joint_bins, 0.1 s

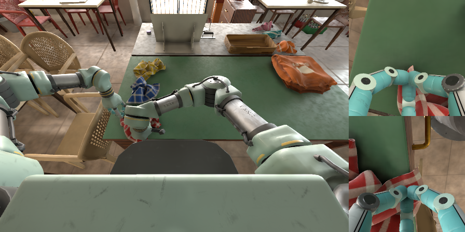R joints 73 -7 -99 107 -148 99 122, 319 160 832, 10 16 -98, -81 59 2, 0, tips 0 -7 147, 6 4 147, -7 4 148. L joints 87 51 -112 94 -107 85 -16, 451 311 819, -20 -7 -98, 83 -54 -13, 0, tips 0 8 142, 7 -1 141, -8 -1 141. Torso joints 369. Base. Head 0 58. Camera 95 3 1389, 53 0 -85, 0 -100 0

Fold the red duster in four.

128 131 127 133 126 124 125 0 128 128 128 128 128 128 128 128 128 128 128 128 128 128 128 128 40 128 128 128 128 128 128 128 128 128 128 128 128 128 128 128
